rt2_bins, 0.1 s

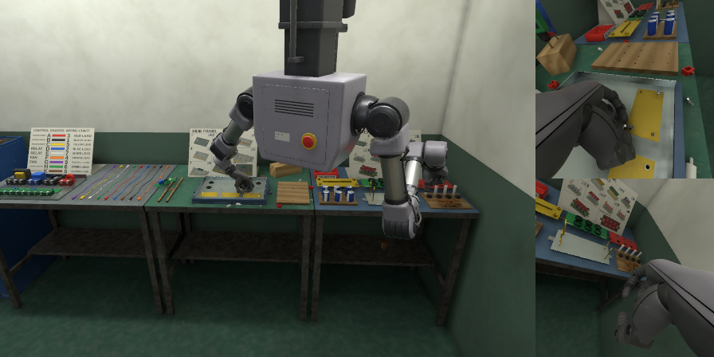R 461 -310 1007, 0 0 -100, 100 0 0, 11, tips 15 28 108, 22 65 109, 5 43 74, -11 40 66, -27 38 59. L 372 546 802, -25 -32 -91, -92 38 12, 6, tips 16 -31 109, 22 -62 110, 5 -44 74, -11 -40 66, -27 -37 60. Base. Camera -905 -463 1599, 76 51 -40, 56 -83 -1

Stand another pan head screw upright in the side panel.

0 128 128 128 128 128 128 227 128 128 128 128 128 128 128 128 128 128 128 128 128 128 128 128 128 128 128 128 128 255 128 127 128 128 129 128 128 128 128 128 128 128 128 128 128 128 128 128
